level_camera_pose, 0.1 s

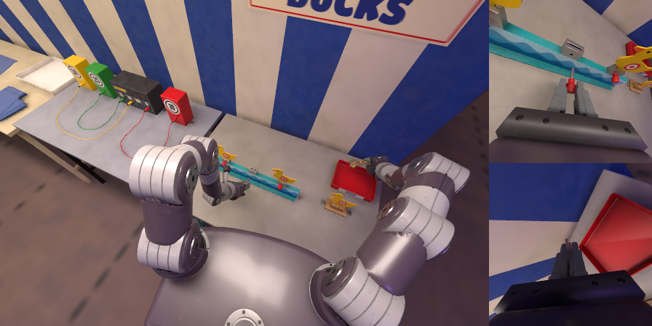R 567 764 506, 12 64 76, 27 71 -65, 7. L 2 835 424, 53 66 53, 85 -35 -41, 19. Base. Camera 935, 0 84 55, 100 0 0
R642691377512564576527571435007 L501709356553566553585465459019 B500500500

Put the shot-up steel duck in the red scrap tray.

R648699376518564575516573433000 L501709356553566553585465459000
